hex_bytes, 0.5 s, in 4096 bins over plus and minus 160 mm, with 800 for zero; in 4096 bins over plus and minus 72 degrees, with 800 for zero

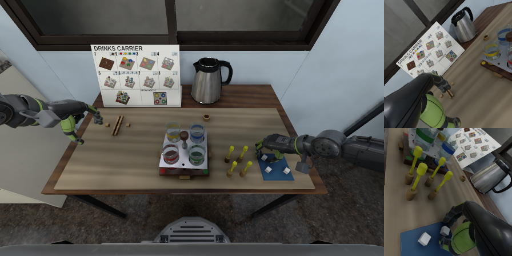R 294 552 291, 0 100 0, -72 0 70, 30, tips 15 25 124, 24 69 126, 6 69 125, -10 40 66, -21 39 59. L -316 371 285, 0 100 0, -26 0 -97, 64, tips 15 -7 125, 23 -86 126, 6 -87 126, -10 -40 66, -22 -39 59. Base. Head 0 52. Camera 586, 0 78 62, 100 0 0

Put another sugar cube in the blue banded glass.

800800800800800800DFE8008608008017607FA803782801800800800800800800800800800800800800544800800800800800800800800800800800800800800800800800800800800
